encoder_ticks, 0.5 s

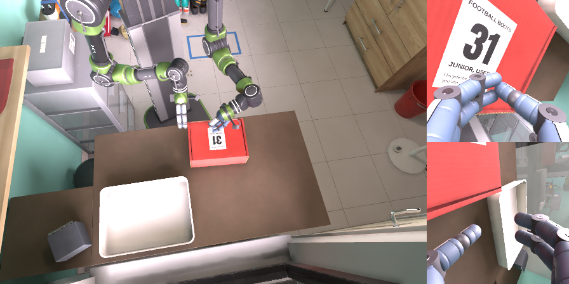R joints -52 -19 131 -18 -107 69, 373 -86 182, 78 -33 -53, 49 -20 85, 39, tips 0 -29 146, 12 28 147, -12 28 147. L joints -1 -3 106 73 -93 102, 439 31 146, -1 -54 -84, -1 -84 54, 0, tips 0 5 143, 12 -5 146, -12 -6 146. Torso joints 691. Base. Camera 849 -227 1171, -32 21 -93, 47 88 3
1455,1835,3537,1838,835,2833,39,0,-29,146,12,28,147,-12,28,147,2031,2015,3249,2882,987,3213,0,0,5,143,12,-5,146,-12,-6,146,691,0,0,2048

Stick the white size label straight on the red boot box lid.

1456,1836,3536,1838,836,2832,40,0,-29,146,12,28,147,-12,28,147,2062,2051,3239,2892,946,3210,39,0,30,146,12,-34,147,-12,-33,147,692,0,0,2048
